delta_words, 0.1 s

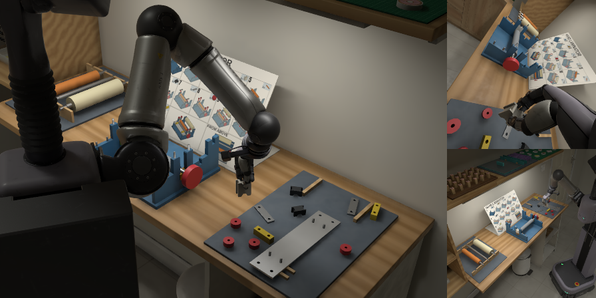R 68 776 1073, 4 99 -12, -27 13 95, 15, tips 13 25 104, 17 53 105, 4 53 105, -11 47 102. Base. Camera 1779, 1 54 84, 100 -2 0

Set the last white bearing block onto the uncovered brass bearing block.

R left 57 up 20 away 55 tipnear 2 ccw 11 tipright 1 close 15t500508498i500495498m500497499r500500500 B500500500
